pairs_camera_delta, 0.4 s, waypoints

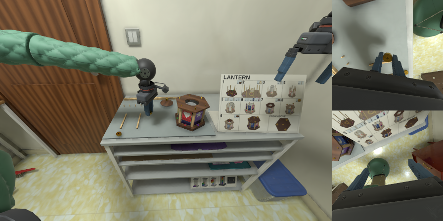R 432 -104 356, 0 81 58, 99 9 -13, 110. L -86 6 569, 0 81 59, -40 54 -74, 25. Base. Camera 446, 0 -81 -59

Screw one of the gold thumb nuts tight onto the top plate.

R: position x=+0 y=+0 z=+0 | L: position x=+105 y=-77 z=+6 rotation rx=-0.1 ry=-3.7 rz=-2.9 grip=-5 | base forward=+0 left=+0 turn_left=+0.0
